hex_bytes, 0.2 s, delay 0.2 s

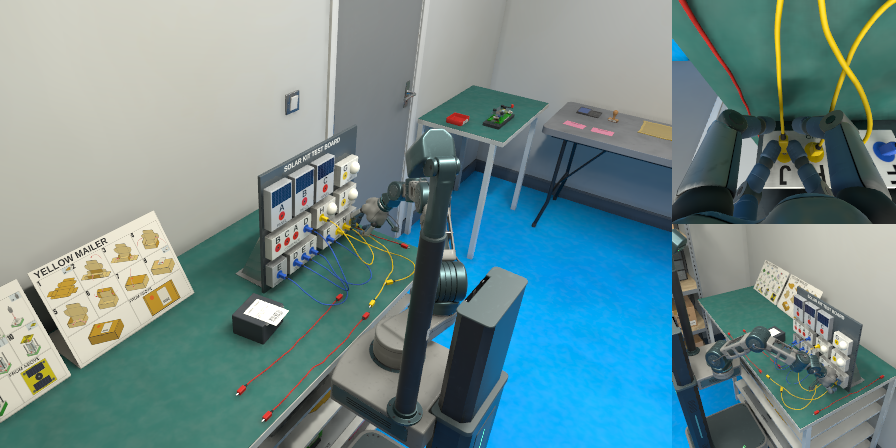R 136 1149 1815, -50 79 36, -87 -44 -24, 27, tips 0 -29 157, 28 0 158, 0 18 158, -19 0 158. Base. Camera 1214, 2 53 85, 100 -4 0

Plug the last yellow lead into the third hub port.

7EA8127F87DE7B47FFEAA8008008008008008008007CD7EF8408007E8800800800
